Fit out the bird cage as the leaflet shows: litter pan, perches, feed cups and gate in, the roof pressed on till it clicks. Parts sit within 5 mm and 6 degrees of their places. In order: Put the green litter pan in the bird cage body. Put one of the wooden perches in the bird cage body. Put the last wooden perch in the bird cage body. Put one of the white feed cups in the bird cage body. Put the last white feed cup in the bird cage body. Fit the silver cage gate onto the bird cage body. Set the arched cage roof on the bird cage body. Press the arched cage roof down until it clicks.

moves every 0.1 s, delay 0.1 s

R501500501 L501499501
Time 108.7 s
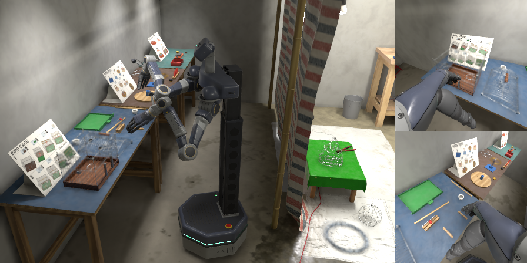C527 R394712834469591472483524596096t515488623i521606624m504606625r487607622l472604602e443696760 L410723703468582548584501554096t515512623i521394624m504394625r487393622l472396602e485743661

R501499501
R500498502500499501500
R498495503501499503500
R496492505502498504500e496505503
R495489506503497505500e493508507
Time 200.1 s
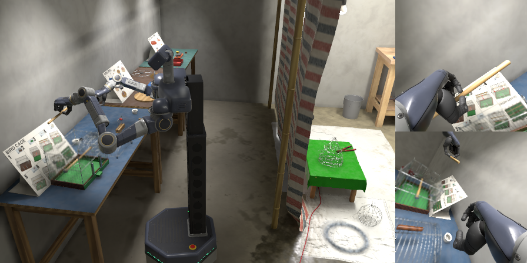C527 R329729788472591469439458433014t517527607i518567608m506544574r490540566l478539560e426726838 L308699691459591511588542479001t519467607i519445608m506456565r490458558l479459553e387711628

L503544495e515530493
L504546495e517529493
L504543495
L504537496
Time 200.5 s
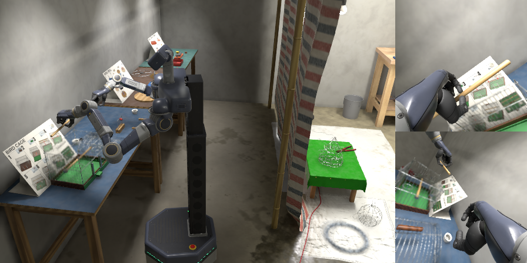C527 R329729788472591469439458433014t517527607i518567608m506544574r490540566l478539560e426726838 L309718689459591510588542480001t519467607i519445608m506456565r490458558l479459553e394725625

L503527498
L502516498
L501508499
L501503499
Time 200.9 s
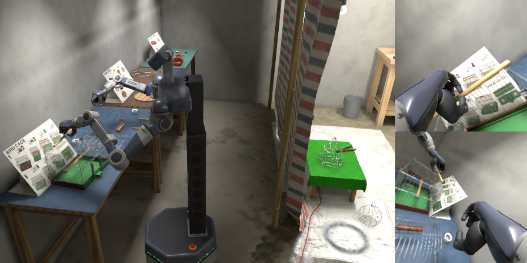C527 R329729788472591469439458433014t517527607i518567608m506544574r490540566l478539560e426726838 L309731688459591510588543480001t519467607i519445608m506456565r490458558l479459553e399734625

hold
hold
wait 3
L501498499
hold
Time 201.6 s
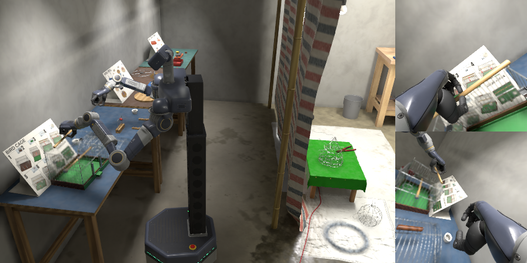C527 R329729788472591469439458433014t517527607i518567608m506544574r490540566l478539560e426726838 L309732688459591510588542480001t519467607i519445608m506456565r490458558l479459553e399734625

hold
hold
L502505499499502500500
L502510498499505500500
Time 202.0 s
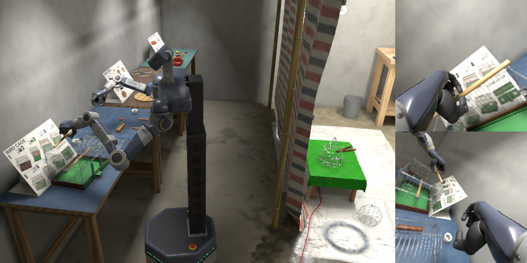C527 R329729788472591469439458433014t517527607i518567608m506544574r490540566l478539560e426726838 L309732688459591510588542480001t519467607i519445608m506456565r490458558l479459553e399734625

L503517497500506500500
L504524497500505500500e514512495
L505529498500503500500e514514497
L505529498t499495498i500504498e514516501
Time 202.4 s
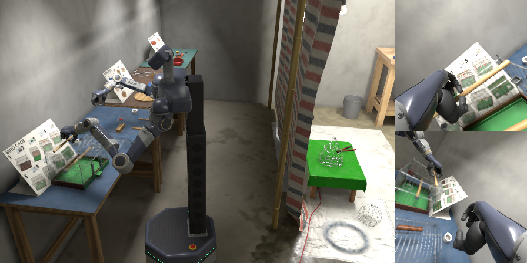C527 R329729788472591469439458433014t517527607i518567608m506544574r490540566l478539560e426726838 L310741688460591512586542473001t519467607i519445608m506456565r490458558l479459553e403738624

L505523499e512514502
L504515499
L502508499
L501503499
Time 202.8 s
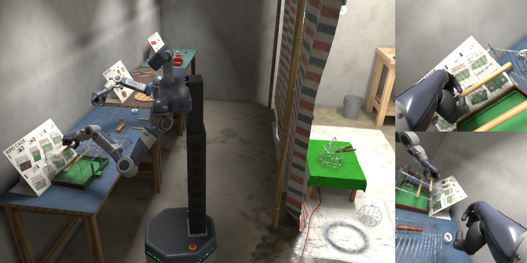C527 R329729788472591469439458433014t517527607i518567608m506544574r490540566l478539560e426726838 L312750687460591513586542472001t517467607i519445609m506456565r490458558l479459553e409744624

hold
hold
L500502499502499500500
L498505499503498499500
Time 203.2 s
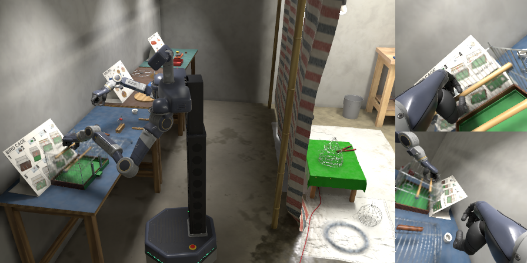C527 R329729788472591469439458433014t517527607i518567608m506544574r490540566l478539560e426726838 L312750687460591513586542473001t517467607i519445609m506456565r490458558l479459553e409744624

L497505499
L496504500
L496504500
L496504500
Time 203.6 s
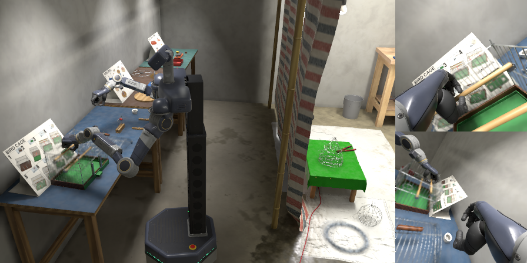C527 R329729788472591469439458433014t517527607i518567608m506544574r490540566l478539560e426726838 L310753687461591514587542475001t517467607i519445609m506456565r490458558l479459553e409745625

L496504500
L497504500
L500502500
L503501500501500501500
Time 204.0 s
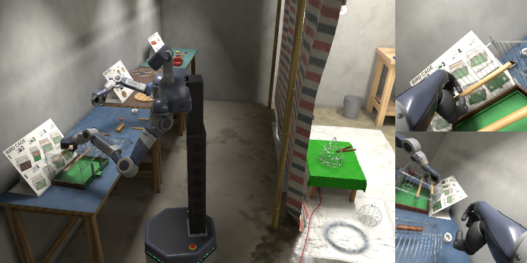C527 R329729788472591469439458433014t517527607i518567608m506544574r490540566l478539560e426726838 L308755688461591514587542475001t518467607i519445608m506456565r490458558l479459553e408745626

L504500500
L504500500
L502501500
L501502499
